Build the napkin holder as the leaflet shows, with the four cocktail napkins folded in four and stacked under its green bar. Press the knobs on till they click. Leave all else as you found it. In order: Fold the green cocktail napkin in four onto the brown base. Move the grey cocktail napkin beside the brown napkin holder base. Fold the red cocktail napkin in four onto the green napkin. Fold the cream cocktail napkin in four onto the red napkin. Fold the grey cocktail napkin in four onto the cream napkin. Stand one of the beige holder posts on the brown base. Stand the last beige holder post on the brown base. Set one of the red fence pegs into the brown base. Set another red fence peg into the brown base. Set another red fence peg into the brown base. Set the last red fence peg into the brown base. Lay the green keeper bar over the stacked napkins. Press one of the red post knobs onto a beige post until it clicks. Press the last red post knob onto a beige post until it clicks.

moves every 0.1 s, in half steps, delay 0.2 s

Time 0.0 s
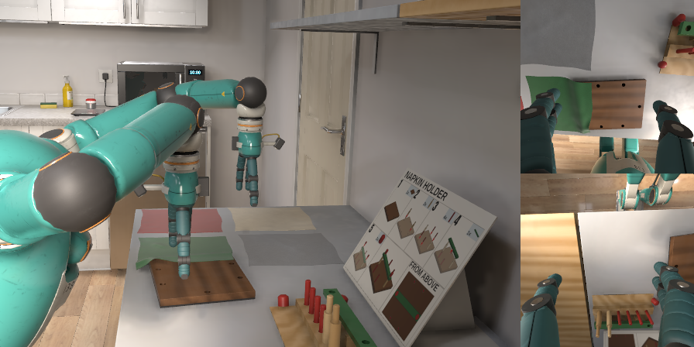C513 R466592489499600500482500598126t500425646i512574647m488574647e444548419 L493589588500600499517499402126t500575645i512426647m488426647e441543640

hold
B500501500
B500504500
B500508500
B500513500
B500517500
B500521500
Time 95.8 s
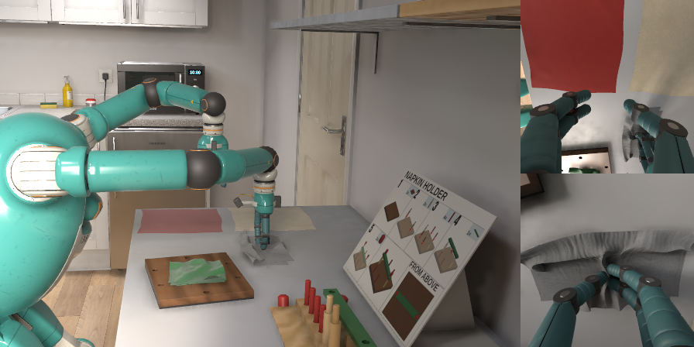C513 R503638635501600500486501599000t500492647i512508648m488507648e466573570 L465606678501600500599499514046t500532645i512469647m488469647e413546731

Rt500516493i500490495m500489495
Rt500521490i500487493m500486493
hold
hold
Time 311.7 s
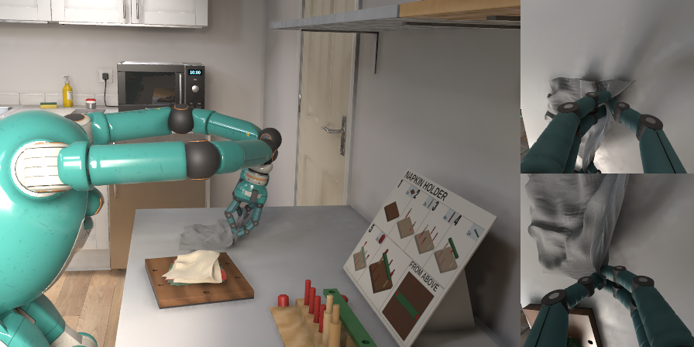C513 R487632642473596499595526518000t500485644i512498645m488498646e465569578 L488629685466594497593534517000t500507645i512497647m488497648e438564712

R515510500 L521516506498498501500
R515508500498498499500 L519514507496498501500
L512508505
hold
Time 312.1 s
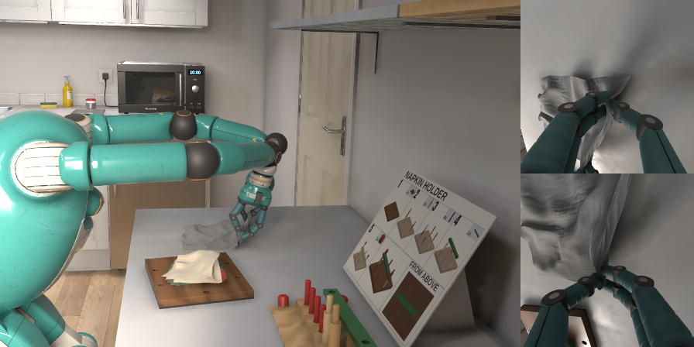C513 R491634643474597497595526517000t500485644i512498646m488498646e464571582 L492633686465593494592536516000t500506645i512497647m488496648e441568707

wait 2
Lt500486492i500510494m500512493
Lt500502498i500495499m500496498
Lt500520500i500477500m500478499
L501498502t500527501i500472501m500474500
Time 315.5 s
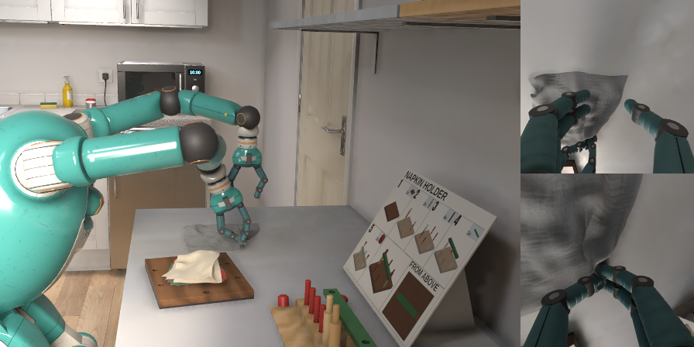C513 R489635642540591507590460516000t500485644i512498645m488498646e465558567 L491616686500600500598500518048t500533646i512468647m488468647e428552725

Rt500509496i500495496m500495496
Rt500498499i500511500m500510500
Rt500486501i500527502m500527502
Rt500481502i500532502m500531502
Rm500525501
hold
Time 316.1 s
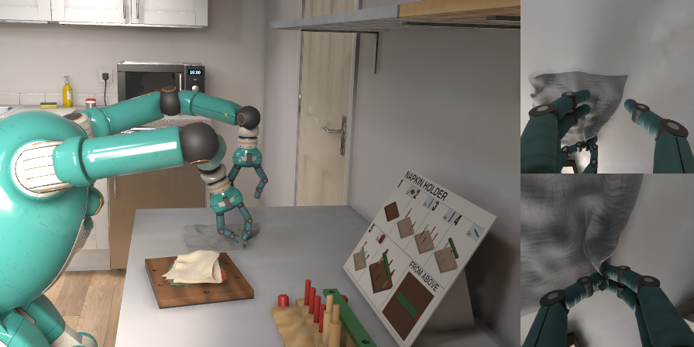C513 R489635642540591507590460516018t500478644i512514646m488513647e465558567 L491616686500600500598500518048t500533646i512468647m488468647e428552725

hold
hold
R500500500501500502500
R502498501500500506500t500498500
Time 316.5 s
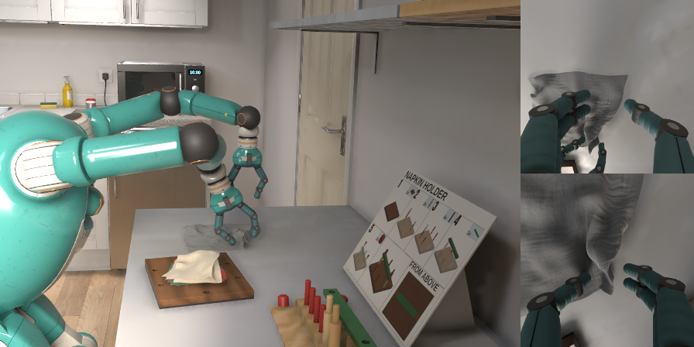C513 R489635642540591507590460516046t500468645i512531647m488532647e465558567 L491616686500600500598500518048t500533646i512468647m488468647e428552725

R504498501498500509500t500499500
R504498501497500511500
R506498500496500514500
R506496500496500516500
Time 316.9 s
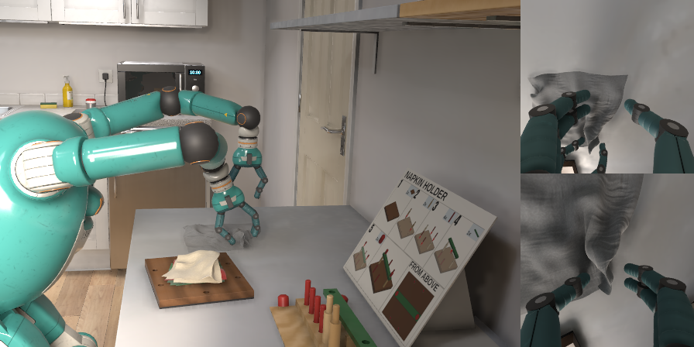C513 R489635642535593506592464517048t500467645i512532647m488532647e465558567 L491616686500600500598500518048t500533646i512468647m488468647e428552725

R507494502497500520500
R507492502496500522500
R506490500496500522500 L496500501
R506484500496500522500 L491500498
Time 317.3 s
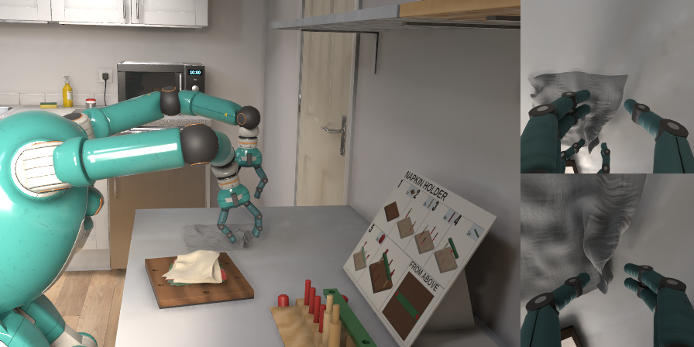C513 R490634642525597504595475517048t500467645i512532647m488532647e465559568 L491616686500600500598500518048t500533646i512468647m488468647e428552725

R504478499496500522500 L482500497
R500472500496500522500 L475500495
R493466498497500518500 L469500495
R483458499e496474501 L465498494
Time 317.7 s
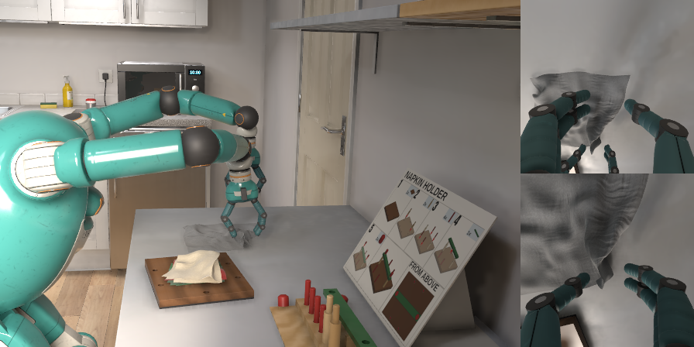C513 R491630642506600501598494518048t500467645i512532647m488532647e465560571 L488616685500600500598500518048t500533646i512468647m488468647e426551727

R474456495499500502500 L460498493
R467458493 L460500491
R464468492 L462500492
R462478492 L469500495
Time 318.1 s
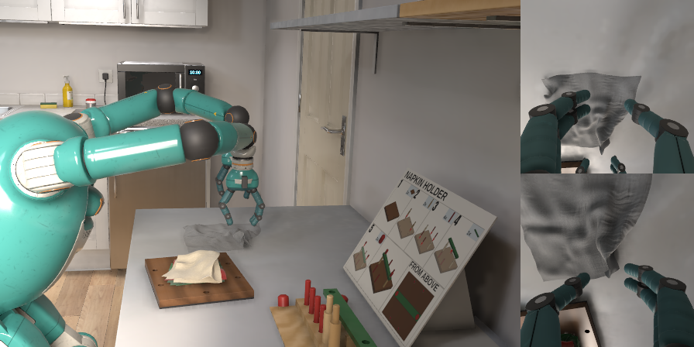C513 R486621642500600500598500518048t500467645i512532647m488532647e464555569 L480616684500600500598500518048t500533646i512468647m488468647e423550731

R469486495 L478500496
hold
hold
hold
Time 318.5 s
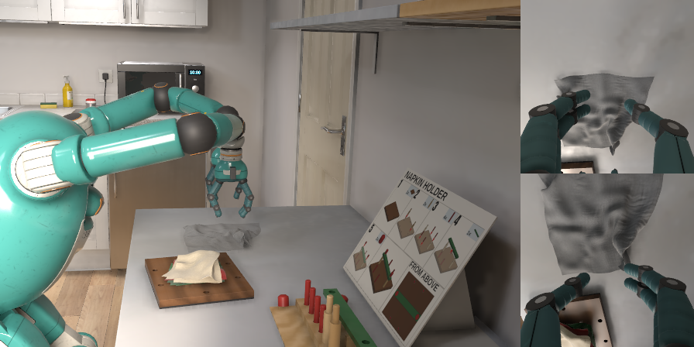C513 R479617640500600500598500518048t500467645i512532647m488532647e464552567 L474616683500600500598500518048t500533646i512468647m488468647e420549733

hold
R510506497495500506500 L477508494500500494500e486492510
R521512492493500512500 L457516488502500487500e475488520
R524516491492500517500 L447518489503500482500
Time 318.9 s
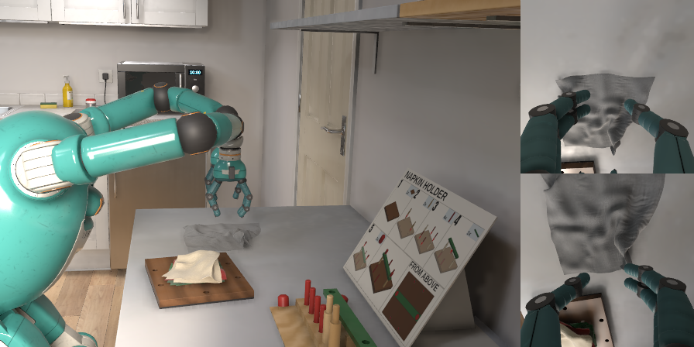C513 R480617640499600500598501518048t500467645i512532647m488532647e464553568 L474616683501600500598499518048t500533646i512468647m488468647e419549734

R524516491492500517500 L448518486503500482500
R525516493492500515500 L448518486504500484500
R522514491493500512500 L450520488502500487500
R511520495497500509500 L464522492500500492500
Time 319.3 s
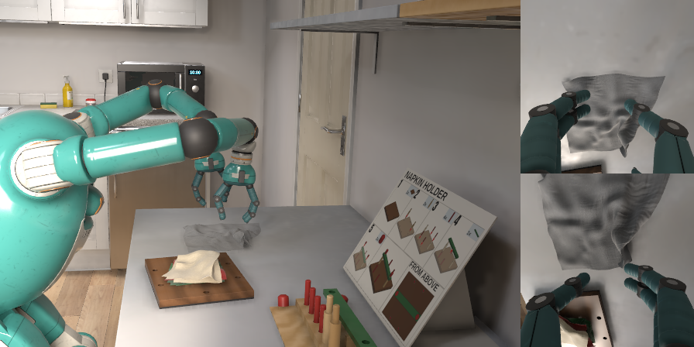C513 R484620638487599494597514518048t500467645i512532647m488532647e464558573 L463620680514599503597486518048t500533646i512468647m488468647e414547739

R501526498 L482526497
R498530501 L491528498
R498530501 L493526498
R498530499 L491526497
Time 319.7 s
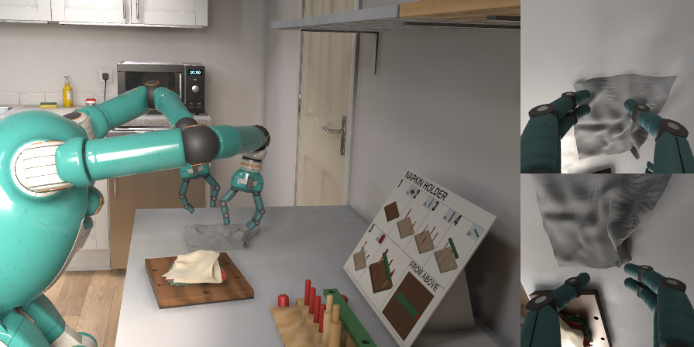C513 R486625637482598492597519517048t500467645i512532647m488532647e465561574 L457625679519598503597481518048t500533646i512468647m488468647e413549740

R498526499 L493526496
R498522501 L496522499
R498518501 L498518501e503500497
R498514501e499500502 L498514501e501500498
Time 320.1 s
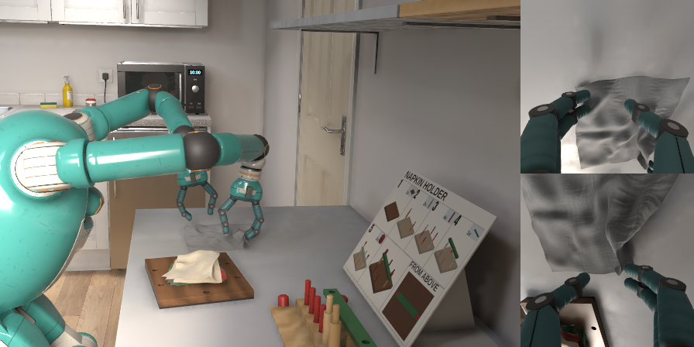C513 R486631637482598492597519517048t500467645i512532647m488532647e465565574 L455631678519598503597481518048t500533646i512468647m488468647e414552740

R499512498 L500512500
R500510500 L500514500
R498514499 L500514500
R498510501 L500510500
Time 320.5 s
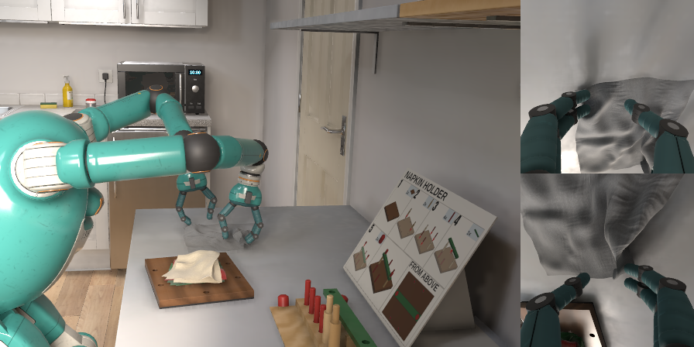C513 R486634637482598492597519517048t500467645i512532647m488532647e465565574 L455634678519598503597481518048t500533646i512468647m488468647e415553740

R500506500 L500506500
R500506500 L500506500
R500506500 L500506500
hold
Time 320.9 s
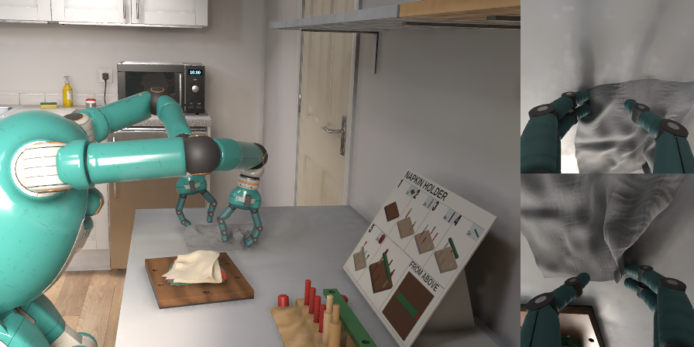C513 R485636637482598492597519517048t500467645i512532647m488532647e465566574 L455636678519598503597481518048t500533646i512468647m488468647e415554740

hold
R502502499
R504502499 Li500499500
R508502500 L499502502
R512500499i500501500 L498502507
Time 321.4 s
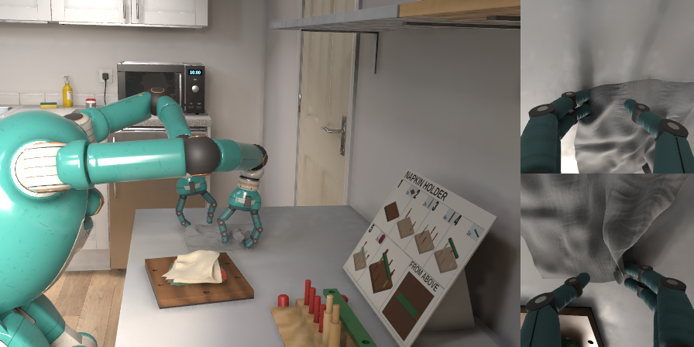C513 R486637637482598492597519517048t500467645i512531646m488532647e465567574 L455636678518598503597481518048t500533646i512468647m488468647e415554740

R515500495 L497502509m500499500
R515500495 L497502509i500499500
R516500497 L496502507
R516502497 L496502507
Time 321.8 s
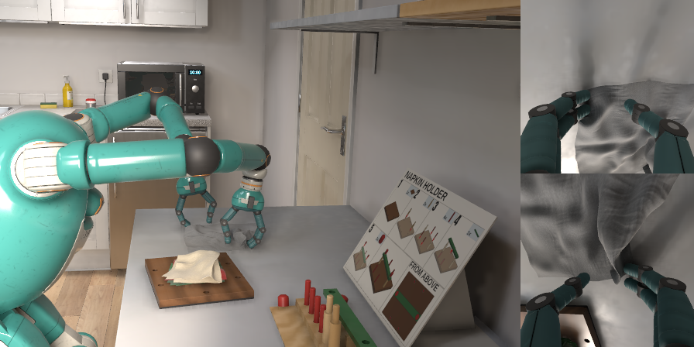C513 R488637636482598492597519517048t500467645i512531646m488532647e465567575 L454636679518598503597481518048t500533646i512468647m488469647e414554740

R516502497 L496502507i500499500
R515500495 L496502507
R515500495 L496502507i500498500m500498500
R516500497 L497502509
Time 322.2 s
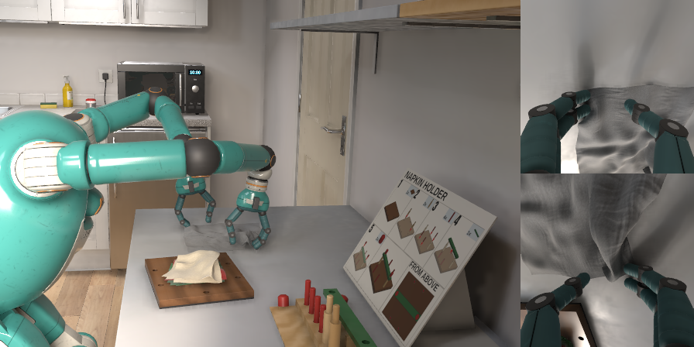C513 R491637636482598492597519517048t500467645i512531646m488532647e465568576 L454636680518598503597481518047t500533646i512469647m488469646e413554742

R516500497 L497502509
R516502497 L496502507
R515502495 L496502507
R513500496 L496502507
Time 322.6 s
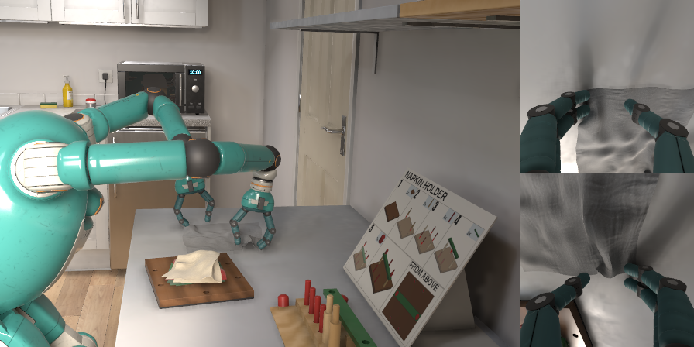C513 R495637635482598492597519517048t500467645i512531646m488532647e465569577 L453636682518598503597481518048t500533646i512468646m488468646e411554743

Ri500502501
hold
L501502502
hold
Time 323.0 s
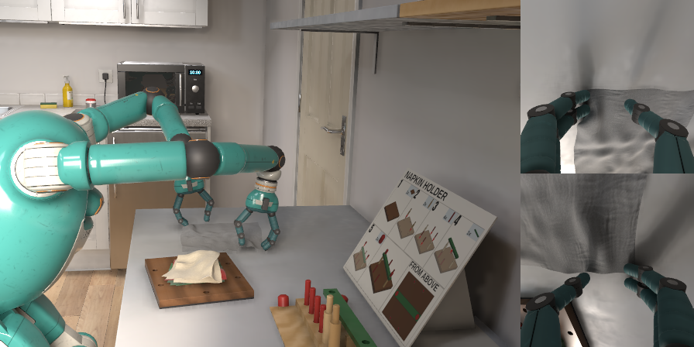C513 R497637634482598492597519517048t500467645i512531646m488532647e465569578 L452636683518598503597481518048t500533646i512468646m488468646e410554744

R502502501i500502501
R506502500
R510502499498500501500i500503500 L499502502m500499501
R513502496 L499502504
R512500497 L499500504
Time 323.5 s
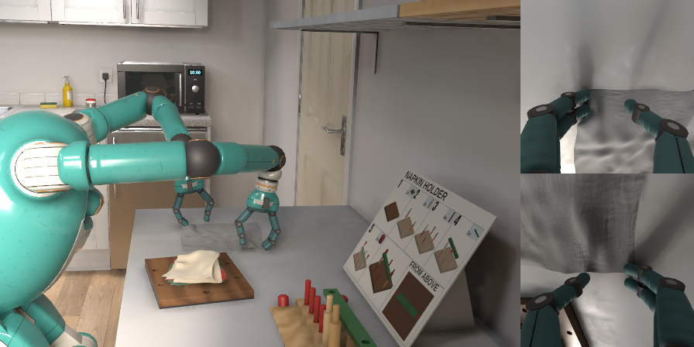C513 R498637634482598492597519517048t500467645i512531647m488532647e465569578 L452636683518598503597481518048t500533646i512468646m488468646e410554744

R508494498 L499494502i500499501m500498501
R502486501 L500486500
R501480502i500500501 L502480499i500501500m500499500
R496480501501500498500i500499500 L504480499m500501500
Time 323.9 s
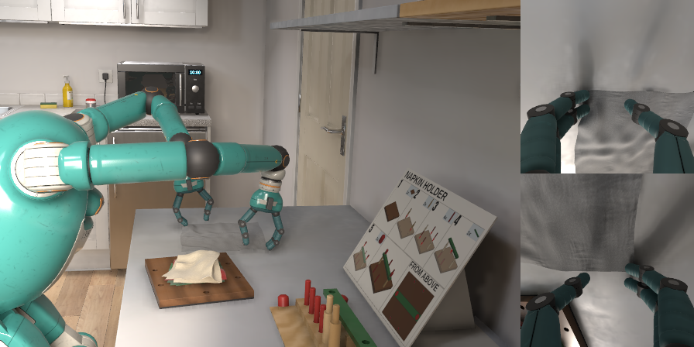C513 R500636634482598491597519517049t500467645i512533647m488532647e465570580 L452636684518598503597481518049t500533646i512467647m488467647e409554744

R484480503504500493500 L516480499500500506500
R471478507507500488500e505466459 L533478499498500513500m500501499e518486482
R465478508508500485500i500499500 L541478498496500516500
R462478507508500485500 L541478498497500518500
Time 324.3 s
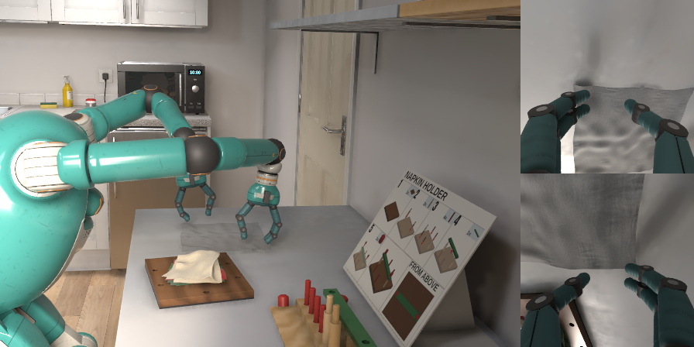C513 R498631634486599493597515518049t500467645i512533647m488532647e465567577 L454631684515599503597484518049t500533646i512468647m488467647e409552744

R461478509508500485500 L539478499497500518500
R461480509508500485500 L539478499498500515500
R460486506 L540484501498500509500
R459490502 L540492503
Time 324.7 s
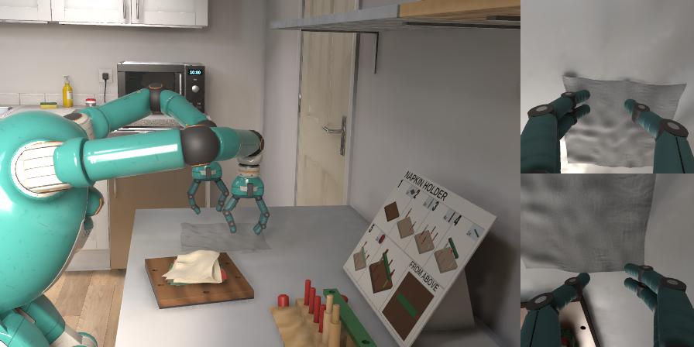C513 R489626637499600499598501518048t500467645i512532647m488532647e465558566 L464626683501600500598499518048t500533646i512468647m488468646e416551738

R458494500 L539496505
R460496499e496482493 L535496504
R475498499e497486497 L521498502
Re499498498
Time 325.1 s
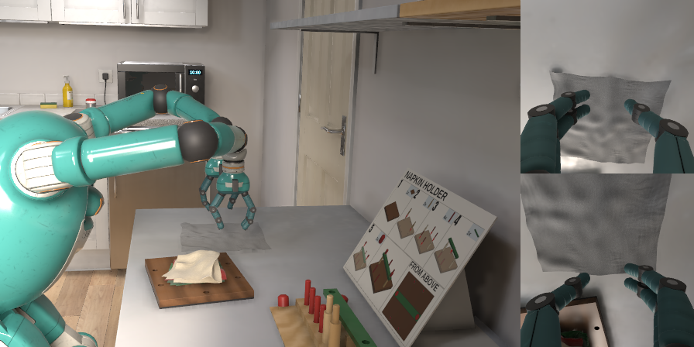C513 R481625637500600500598500518048t500467645i512532647m488532647e465557564 L471624684500600500598500518048t500533646i512468647m488468646e419551735

hold
hold
R499520498500502500500 L500520500500502500500
R497542497500504500500 L498540501500504500500
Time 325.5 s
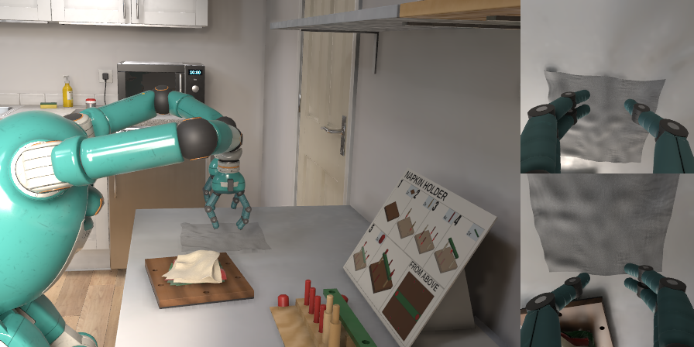C513 R479625637500600500598500518048t500467645i512532647m488532647e464555564 L473624684500600500598500518048t500533646i512468647m488468646e420552734

R494552495500504500500 L496552499500504500500e508516498
R496546495500504500500 L496546499500504500500
R497528497 L498528499
R498510501500502500500
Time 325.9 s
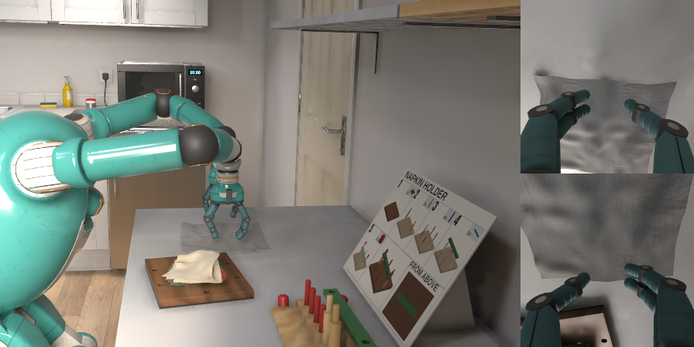C513 R478634636500600500599500515048t500467645i512532647m488532647e465560563 L472634684500600500599500515048t500533646i512468647m488468646e422555734

hold
R500500500
hold
R500504500 L500504500
R500508500 L501510502
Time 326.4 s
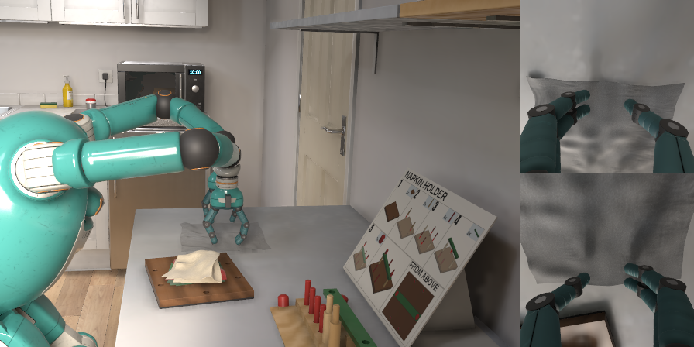C513 R478635636500600500599500514048t500467645i512532647m488532647e465561564 L472635684500600500599500515048t500533646i512468647m488468646e422555734

R500512500 L501512502
R500512500 L500510500
R500508500 L500508500
R500506500 L500506500
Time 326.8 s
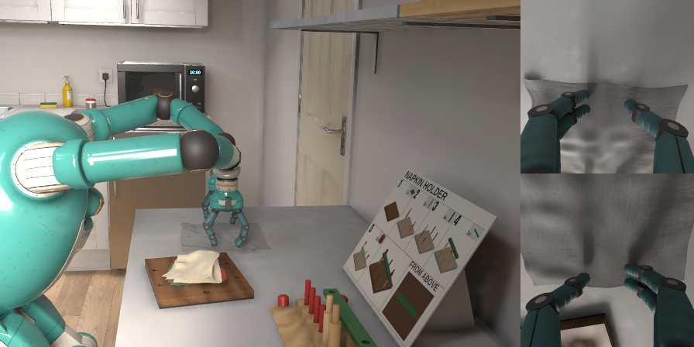C513 R478638636500600500599500514048t500467645i512532647m488532647e466562564 L472637684500600500599500515048t500533646i512468647m488468646e422557734

R500506500 L500506500
R500506500 L500506500
hold
hold
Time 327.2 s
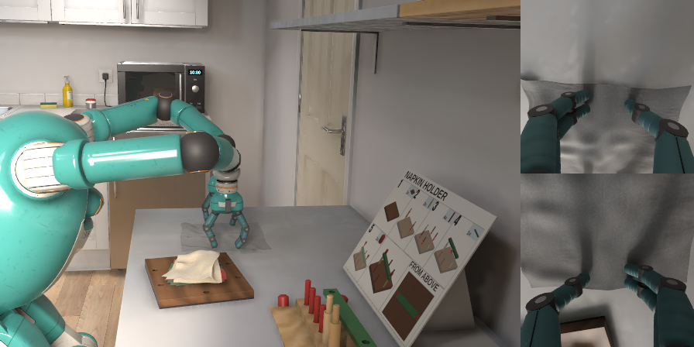C513 R478638636500600500599500514048t500467645i512532647m488532647e466562564 L472638684500600500599500515048t500533646i512468646m488468646e422557734

Rt500505500i500495500m500495500 Lt500495500i500505500m500504500
L500506500
Rt500505500i500495500m500495500 Lt500495500m500504500
Rt500505500i500495500m500495500 Lt500495500i500505500m500504500
Rt500505500i500495500m500495500 L500506500500502500500t500495500m500504500
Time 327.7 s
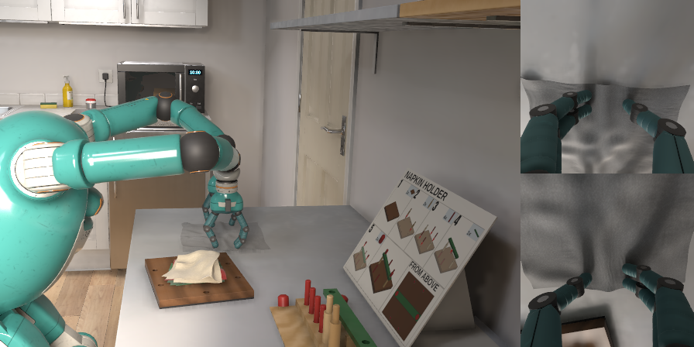C513 R478638636500600500599500514040t500471645i512528647m488528647e466562564 L472638684500600500599500515041t500530646i512471646m488471646e422557734

Rt500505500i500495500m500495500 Lt500495500i500504500m500504500
Rt500505500i500495500m500495500 L498506501500500500500t500495500i500504501m500504501
Rt500505500i500495500m500495500 L498506501t500495500i500504501m500504501
Rt500505500i500495500m500495500 Lt500494500i500504500m500505500
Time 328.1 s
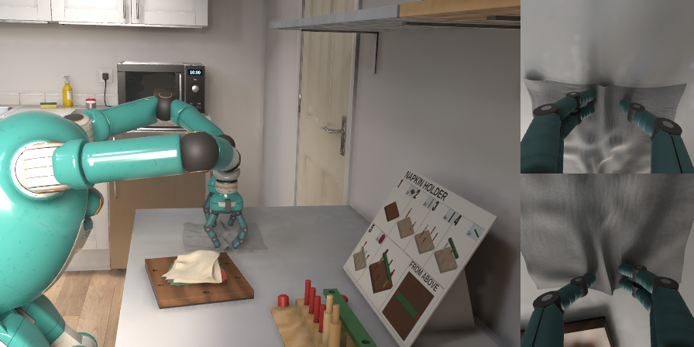C513 R478638636500600500599500514029t500476645i512522647m488523646e466562564 L472638684500600500599500514032t500525646i512475646m488475646e422557734

Rt500505500i500495500m500496500 Lt500494500i500505500m500505500
Rt500504500i500495500m500496500 Lt500494500i500505500m500505500
Rt500504500i500495500m500496500 Lt500494500i500505500m500505500
Rt500504500i500495500m500496500 Lt500494500i500505500m500505500
